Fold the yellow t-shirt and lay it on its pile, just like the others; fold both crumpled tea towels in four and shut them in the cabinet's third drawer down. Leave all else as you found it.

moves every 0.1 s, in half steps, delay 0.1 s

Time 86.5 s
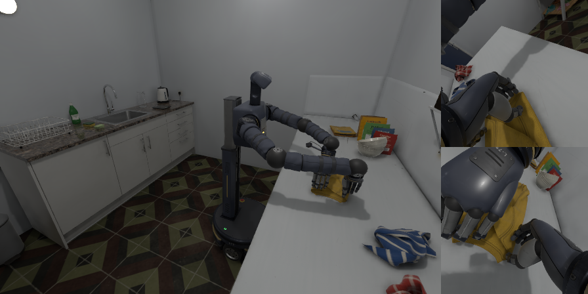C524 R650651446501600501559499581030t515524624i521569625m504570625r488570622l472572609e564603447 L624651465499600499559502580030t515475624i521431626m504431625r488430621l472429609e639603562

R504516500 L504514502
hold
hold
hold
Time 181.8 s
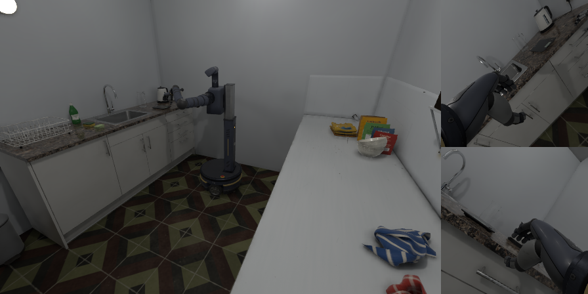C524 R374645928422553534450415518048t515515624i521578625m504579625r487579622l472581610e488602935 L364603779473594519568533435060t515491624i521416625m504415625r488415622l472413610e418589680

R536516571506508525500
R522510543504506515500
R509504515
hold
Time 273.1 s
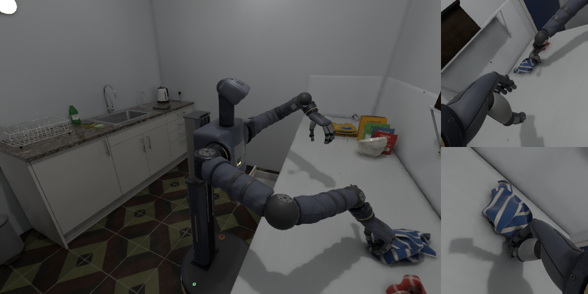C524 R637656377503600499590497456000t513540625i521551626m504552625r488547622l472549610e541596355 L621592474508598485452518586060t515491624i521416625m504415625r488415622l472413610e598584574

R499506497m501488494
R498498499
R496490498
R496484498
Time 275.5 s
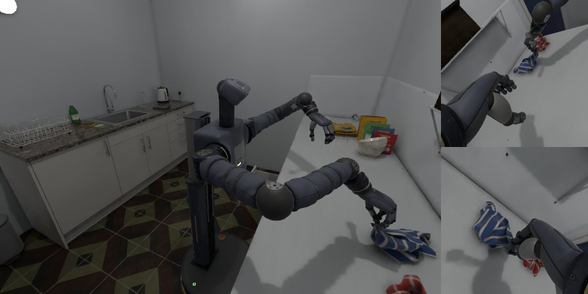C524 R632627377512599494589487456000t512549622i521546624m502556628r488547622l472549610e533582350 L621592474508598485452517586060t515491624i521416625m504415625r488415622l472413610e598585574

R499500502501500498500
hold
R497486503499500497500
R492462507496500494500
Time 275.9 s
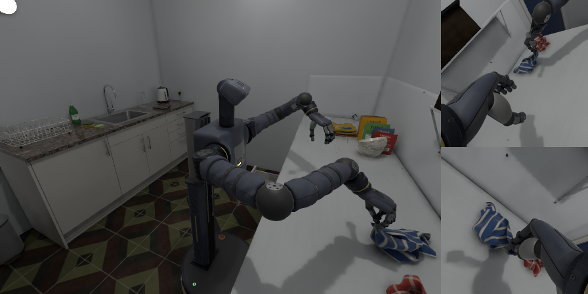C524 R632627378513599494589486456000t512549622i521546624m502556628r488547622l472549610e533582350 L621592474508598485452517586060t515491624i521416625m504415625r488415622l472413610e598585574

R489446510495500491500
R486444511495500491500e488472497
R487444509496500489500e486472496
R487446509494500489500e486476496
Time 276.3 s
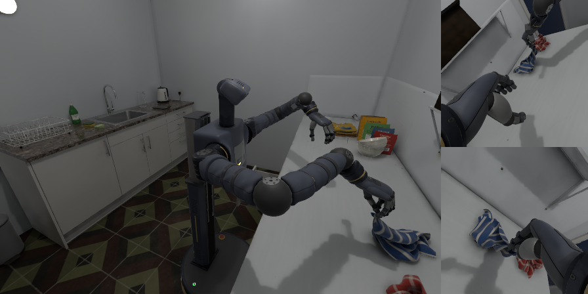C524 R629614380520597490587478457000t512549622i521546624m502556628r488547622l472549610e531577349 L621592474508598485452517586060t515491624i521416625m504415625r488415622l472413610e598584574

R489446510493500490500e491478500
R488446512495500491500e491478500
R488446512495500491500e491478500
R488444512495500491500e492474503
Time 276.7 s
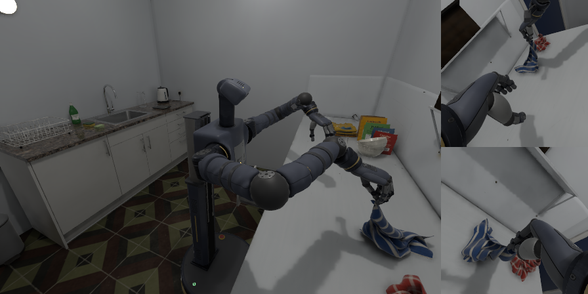C524 R627602382528595486585469458000t512550622i521546624m502556628r488547622l472549610e529572349 L621592474508598485452517586060t515491624i521416625m504415625r488415622l472413610e598585574

R485444513496498489500
R481442518495496487500
R478440521495496487500
R478440521494496489500
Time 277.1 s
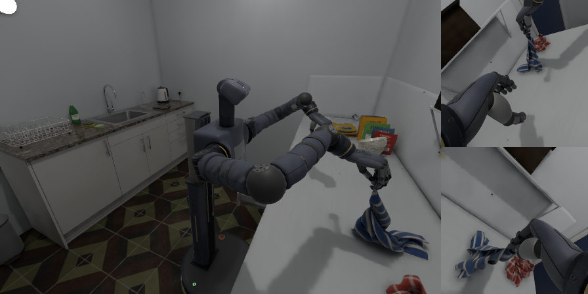C524 R624591385535592484583461460000t512550621i521546624m502556628r488547622l472549610e526569349 L621592474508598485452517586060t515491624i521416625m504415625r488415622l472413610e598585574

R478440521494496489500
R478442521494496489500e484474502
R478442521495496487500e483472503
R477442522495496487500
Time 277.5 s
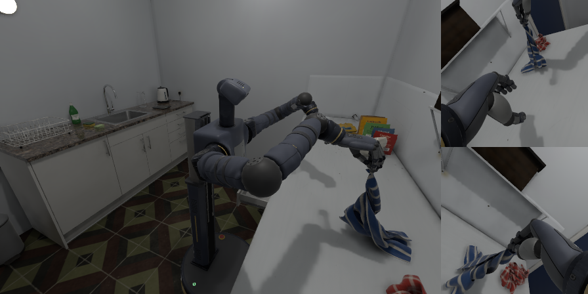C524 R620578390544588481580452465000t512550621i521546624m502556628r488547622l472549610e523564349 L621592474508598485452517586060t515491624i521416625m504415625r488415622l472413610e598585574

R477440522495494487500
R478440521494494489500
R483458514495496491500
R492480507
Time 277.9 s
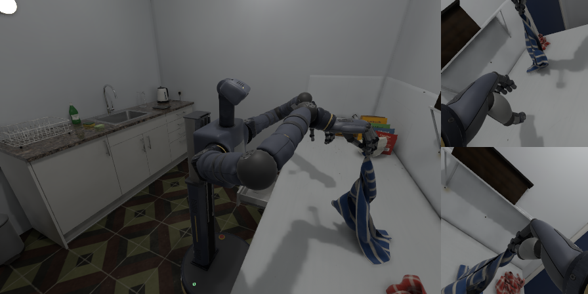C524 R615565394553582479577443470000t512550621i521546624m502556628r488547622l472549610e520558350 L621592474508598485452517586060t515491624i521416625m504415625r488415622l472413610e598585574

hold
R501502498
hold
hold
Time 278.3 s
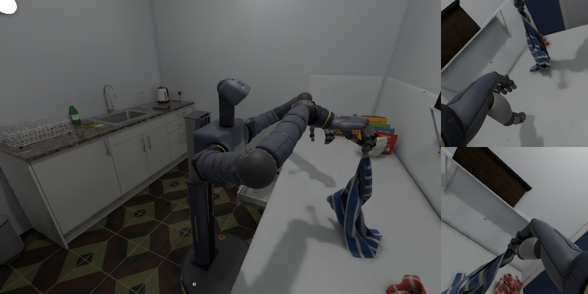C524 R615564394553582479576443470000t512550621i521546624m502556628r488547622l472549610e520558350 L621592474508598485452517586060t515491624i521416625m504415625r488415622l472413610e598585574

hold
hold
hold
hold
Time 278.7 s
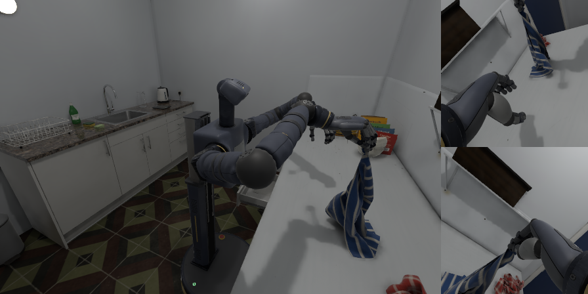C524 R615565394553582479576443470000t512550621i521546624m502556628r488547622l472549610e520558350 L621592474508598485452517586060t515491624i521416625m504415625r488415622l472413610e598585574

hold
hold
hold
hold
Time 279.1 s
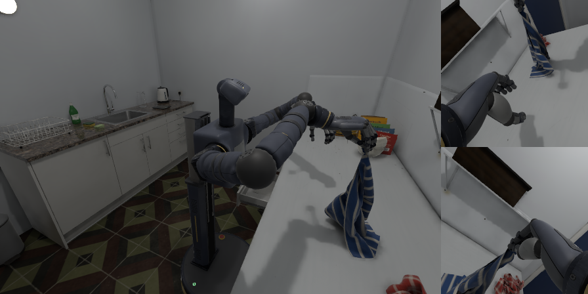C524 R615565394553582479576443470000t512550621i521546624m502556628r488547622l472549610e520558350 L621592474508598485452517586060t515491624i521416625m504415625r488415622l472413610e598585574

hold
hold
hold
hold
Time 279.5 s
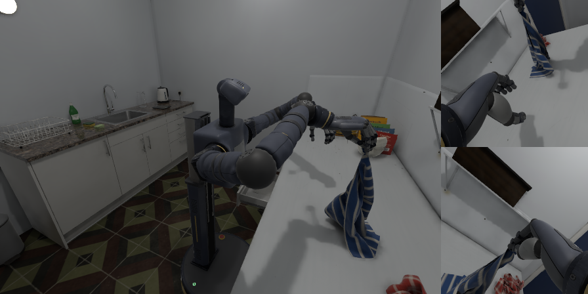C524 R615565394553582479576443470000t512550621i521546624m502556628r488547622l472549610e520558350 L621592474508598485452517586060t515491624i521416625m504415625r488415622l472413610e598585574

hold
hold
hold
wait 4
R491518516501494503500 L516502494500494500500t500491500i500509500m500508500r500508500l500507500
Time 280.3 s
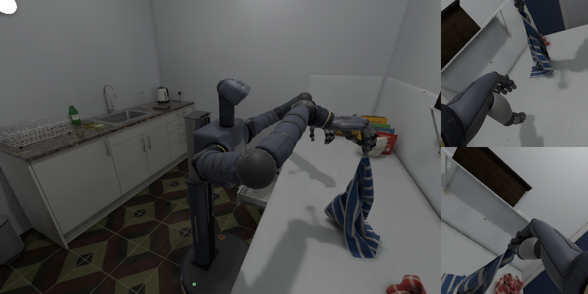C524 R615565394553582479576443470000t512550621i521546624m502556628r488547622l472549610e520558350 L621592474508598485452517586060t515491624i521416625m504415625r488415622l472413610e598585574

R483536532501488507500 L534506489498486499500t500487500i500512500m500512500r500512500l500511500
R480546539500486509500e501504498 L541510486499484497500t500488500i500512500m500512500r500512500
R480546539500486509500 L540510485499484497500t501500500i500501500m500501500r500506500l500505499
R478546538500486509500 L538510484499484497500t501491498i500505499m500502499r500505500l500506499
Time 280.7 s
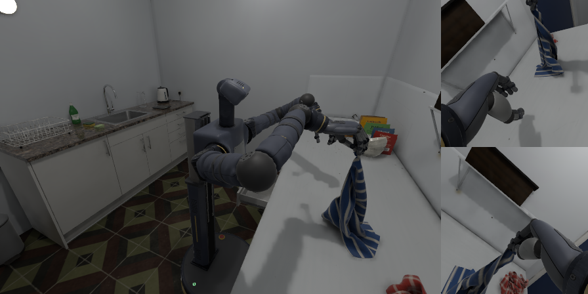C524 R611572401551585484581447476000t512550621i521546624m502556628r488547622l472549610e520560349 L628593472511598485445518581037t515479624i521428625m504427626r488427622l472424610e600585570

R478546538500486511500 L536510483499484497500t500499500i500503500m500504500l500502500
R481546537500486511500 L537510481498484499500t499497500l500503500
R481548537500486509500 L535512481498484499500t499499501i500502501m500504500
R481548537500486509500 L534514478499484497500t501486497i500506499m500503499
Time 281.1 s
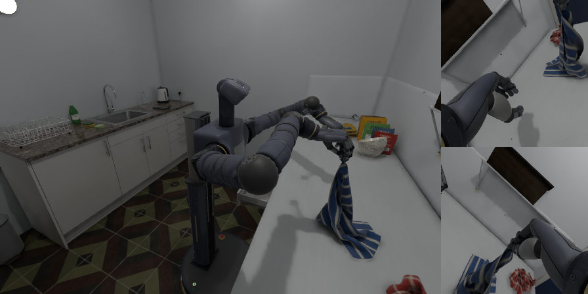C524 R607581408547588488586452484000t512550621i521546624m502556628r488547622l472549610e522562349 L635595468513598485437519575032t515477624i521430625m504430625r488430622l472427609e603585567

R482548536500486509500e510510502 L532514477499484497500t500498500i500501500m500501500
R484548536500486509500e511510500 L532514477499484497500t501491498i500506499m500504499
R484550536500486509500e514514502 L532514477499484497500t499506502i500498501m500500501
R484550536500486509500e514514502 L529516474499484497500m500499500
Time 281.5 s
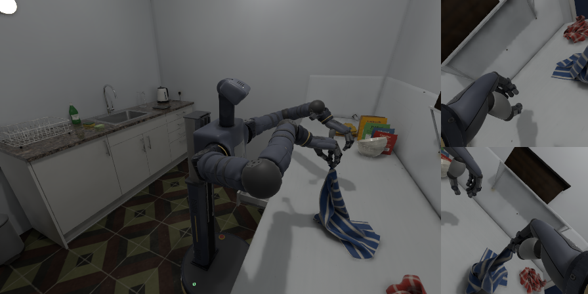C524 R603593418541591493591458494000t512550621i521546624m502556628r488547622l472549610e525566349 L644599463516598487427521566020t516469623i521435625m504433625r488431622l472429609e608585560

R484550536502486510500 L530516472498484499500t499506501
R484550535502486510500 L528516471498484499500
R485550533500486511500 L526518472499484497500e516496465
R484550535500486511500 L522520470499484497500e515496467
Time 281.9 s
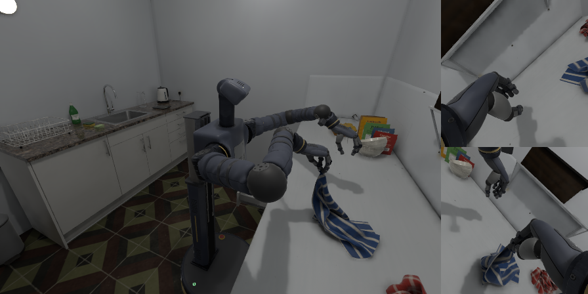C524 R599604426535594498594465504000t512550621i521546624m502556628r488547622l472549610e529570350 L650602457518598488420522556028t515474624i521432626m504432625r488431622l472429609e612585553

R484550535500486509500 L522518470499484497500
R484552535500486509500 L523518469499484497500
R485552533500484509500 L521520468499484497500
R485552533500486509500 L519520467498484499500
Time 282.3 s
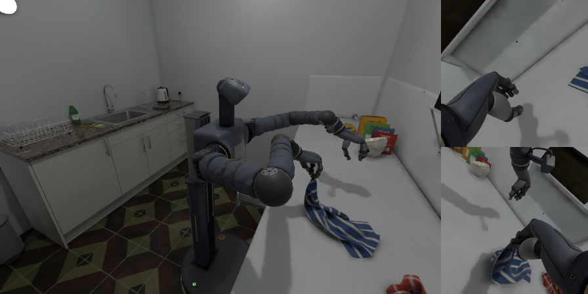C524 R596616433528596501595472514000t512550621i521546624m502556628r488547622l472549610e533575352 L655606450521597489414524546028t515475624i521432626m504431625r488431622l472429609e615586544

R485552533500486509500e520522509 L519520467498484499500
R487552534500486509500e521522512 L517520466499484497500
R488552532500486509500e521526512 L516520465499484497500
R487554534500486509500e522526510 L516520465499486497500
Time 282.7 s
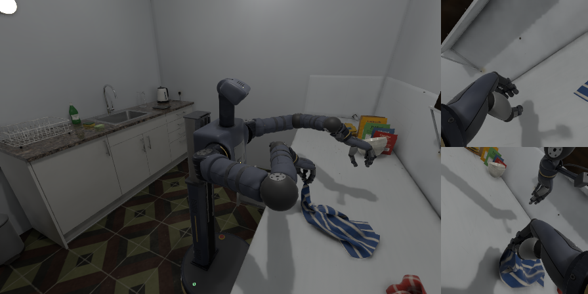C524 R593627441522598504595478524000t512550621i521546624m502556628r488547622l472549610e538580354 L659611443523597491410525535028t515475624i521432626m504431625r488431622l472429609e618587534

R489550530501486507500 L514520469499486497500
R492530518502492505500 L507512479
R498510505501498503500 L501504492500496500500
hold
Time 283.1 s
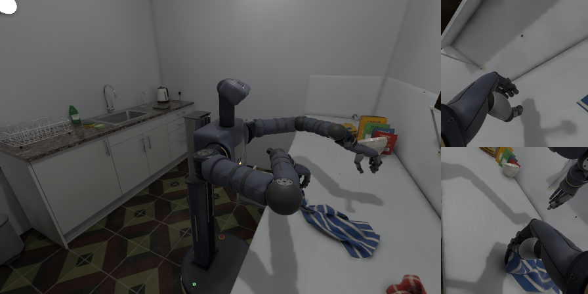C524 R590636445517598506593482531000t512550621i521546624m502556628r488547622l472549610e541584356 L662614438525597492408526528028t515475624i521432626m504431625r488431622l472429609e619588528

hold
hold
hold
R499496497t507526484i498486492m503485492r500502500l500502500
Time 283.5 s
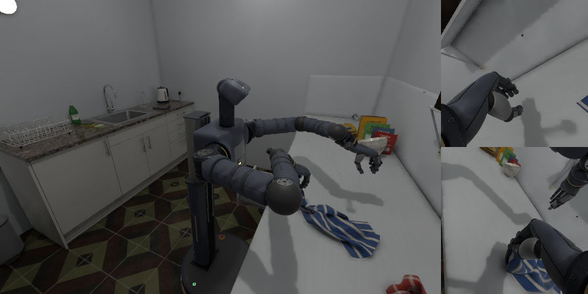C524 R590636446516598506593483531000t512550621i521546624m502556628r488547622l472549610e541584356 L662614438525597493407526527028t515475624i521432626m504431625r488431622l472429609e619588528

R499494497t505507495i500500498m502496495r500508500l499507500
R498494499t503484502i500514502m502510499r499518500l499515500
R499494497t503475504i501521502m502512499r500519500l500517500
R497494497t504472504i500515501m502512498l500512500
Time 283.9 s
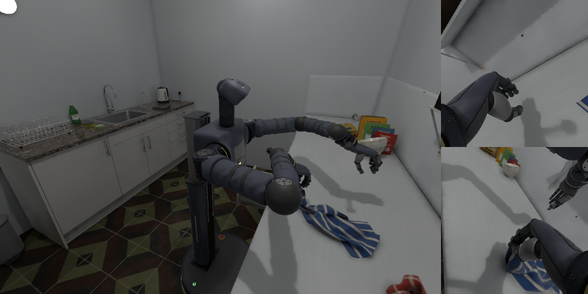C524 R590634445516598506593483531006t513539622i521557625m503564626r487562622l471562610e540583356 L662614438525597493407526527028t515475624i521432626m504431625r488431622l472429609e619588528

R498492495t502484502i500511500m501505499l501508500
R500478485500502500500t500495500r500502500
R501464474500506500500t500501500
R501456470500508500500
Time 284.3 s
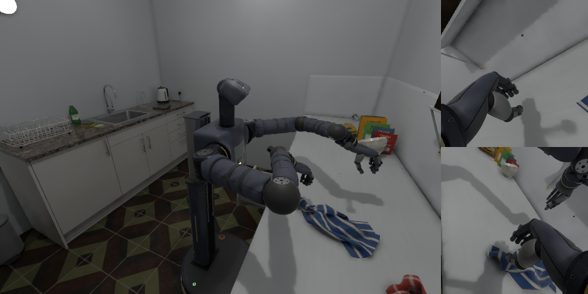C524 R590631443517598506594483530029t515524624i521567625m504569625r487568622l472570610e539582354 L662614438525597493407526527028t515475624i521432626m504431625r488431622l472429609e619588528

R499456469500508500500t500501500
R501454470500508500500
R502458466500508500500
R503474449499508502500e456484476
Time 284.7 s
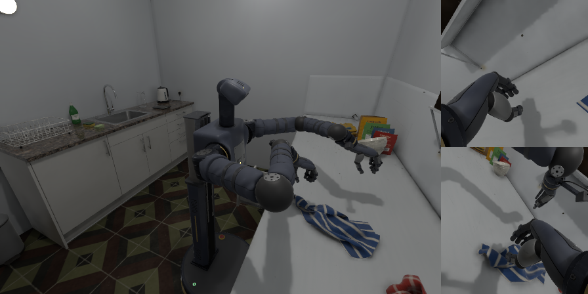C524 R590620435517598505596482523028t515525624i521568625m504569625r487569622l472570610e531575350 L662614438525597493407526527028t515475624i521432626m504431625r488431622l472429609e619588528

R503492429498506504500e442496467
R506500419498506504500
R506500419501506503500
R505500421501506503500
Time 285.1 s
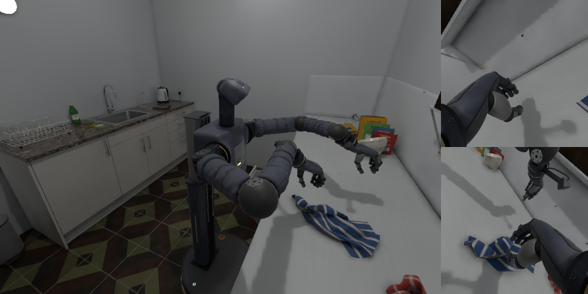C524 R591619419515599504597485519028t515525624i521568625m504569625r487569622l472570610e518576343 L662614438525597493407526527028t515475624i521432626m504431625r488431622l472429609e619588528

R505500421498508504500
R505500421498508504500
R505500421498506504500
R505498421498506504500e451504487
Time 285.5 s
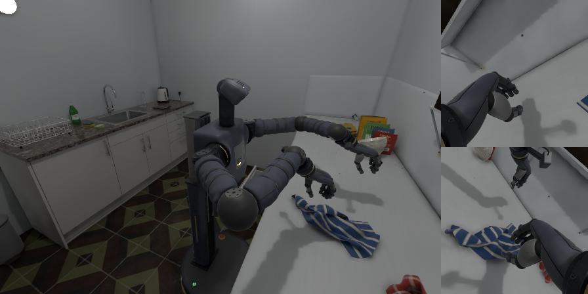C524 R592619401512599502598487514028t515525624i521568625m504569625r487569622l472570610e506579338 L662614438525597493407526527028t515475624i521432626m504431625r488431622l472429609e619588528

R505498421498508504500e457504489
R505500421499508502500e459504493
R505502421499506502500e463506494
R505500421498506504500e469508495
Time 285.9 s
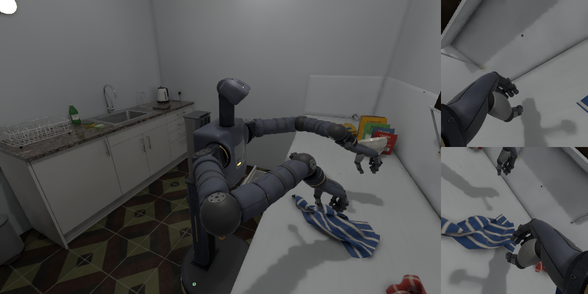C524 R593619384511599501599489509028t515525624i521568625m504569625r487569622l472570610e497580337 L662615438525597493407526527028t515475624i521432626m504431625r488431622l472429609e619588528

R504498427500506504500
R503500455
R500500485500502500500
hold
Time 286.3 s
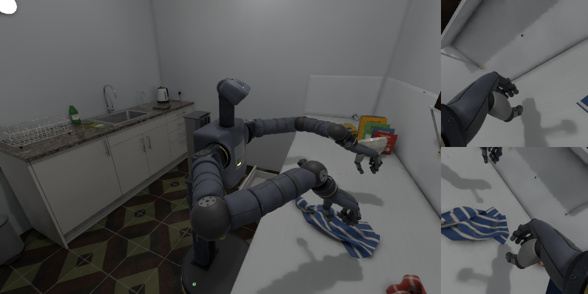C524 R594620374509600501599491506028t515525624i521568625m504569625r487569622l472570610e493582336 L662614438525597493407526527028t515475624i521432626m504431625r488431622l472429609e619588528

hold
hold
R514504498i500501500r500498500l500499499 L492506483502516501500
R527508494499502502500t500508498i499497499m500498499 L485510469504530502500
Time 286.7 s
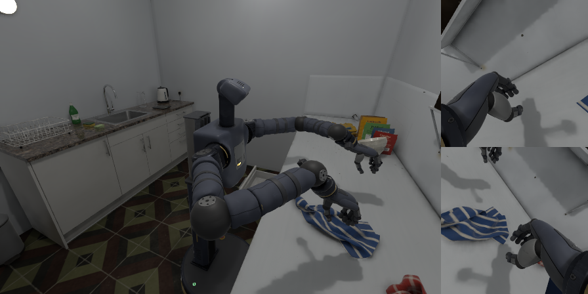C524 R595620374509600501599491506028t515525624i521568625m504569625r487568622l472570609e494582336 L661615437524597492409526531028t515475624i521432626m504431625r488431622l472429609e619588528

R533510495499504502500t500502500i500498500m500498500l500499500 L484516462505536504500
R531512494499504502500t501509498i500496499m500497499 L484518462505536504500e501500494
R529514493499504502500t502518495i500491498m500495499 L481518463505536502500
R528516495500504500500t500502500i500499500m500499500 L481516463505536502500
